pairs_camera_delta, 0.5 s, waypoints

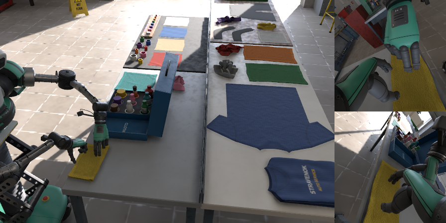R -451 227 1638, 12 82 55, 37 -55 74, 64, tips 15 7 124, 24 86 125, 7 87 125, -10 40 66, -21 39 59. L -363 196 1678, -9 82 57, -15 -58 80, 65, tips 15 -7 124, 24 -87 126, 6 -87 125, -10 -40 66, -21 -39 59. Base. Camera 2002, 0 -81 -58

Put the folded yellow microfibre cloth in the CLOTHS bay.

R: position x=+18 y=+1 z=+36 rotation rx=-0.1 ry=-10.7 rz=-10.9 grip=+1 thumb thumb_x=+0 thumb_y=+0 thumb_z=+0 index index_x=+0 index_y=+0 index_z=+0 middle middle_x=+0 middle_y=+0 middle_z=+0 ring ring_x=+0 ring_y=+0 ring_z=+0 little little_x=+0 little_y=+0 little_z=+0 | L: position x=+7 y=+39 z=-16 rotation rx=-1.4 ry=+11.6 rz=+10.0 grip=+1 thumb thumb_x=+0 thumb_y=+0 thumb_z=+0 index index_x=+0 index_y=+0 index_z=+0 middle middle_x=+0 middle_y=+0 middle_z=+0 ring ring_x=+0 ring_y=+0 ring_z=-1 little little_x=+0 little_y=+0 little_z=+0 | base forward=+0 left=+0 turn_left=+0.0
